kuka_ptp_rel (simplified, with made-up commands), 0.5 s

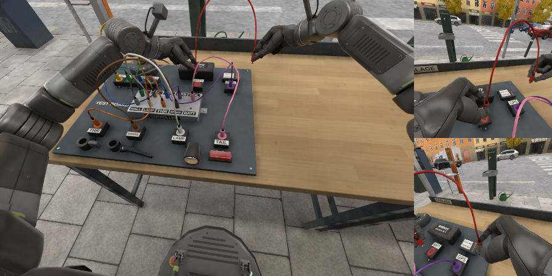R joints 98 30 -77 62 99 -49 36, 708 -81 129, -6 67 -74, 100 9 0, 1, tips 14 36 124, 17 58 126, 7 45 63, -10 43 56, -22 42 51. L joints 82 41 -58 87 74 -54 55, 657 126 109, 5 -66 -75, -100 -4 -4, 1, tips 14 -36 125, 16 -59 126, 6 -44 65, -10 -42 58, -21 -41 53. Torso joints 187. Base. Camera 151 10 418, 56 9 -82, 12 -99 -2

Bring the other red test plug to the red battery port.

R: PTP_REL {A1 -0.01, A2 -0.04, A3 0.00, A4 -0.08, A5 0.03, A6 -0.01, A7 -0.06}
R: GRIP(0.0)
R: SET_thumb({thumb_x -0.5, thumb_y -2.6, thumb_z 0.6})
R: SET_index({index_x -0.5, index_y 2.5, index_z 0.5})
R: SET_middle({middle_x 0.0, middle_y -1.0, middle_z 3.0})
R: SET_ring({ring_x 0.0, ring_y -1.4, ring_z 2.2})
R: SET_little({little_x 0.7, little_y -1.3, little_z 2.2})
L: PTP_REL {A1 -2.87, A2 0.06, A3 -0.32, A4 -0.05, A5 -1.29, A6 2.57, A7 -0.62}
L: GRIP(0.0)
L: SET_middle({middle_x 0.0, middle_y -0.2, middle_z 1.3})
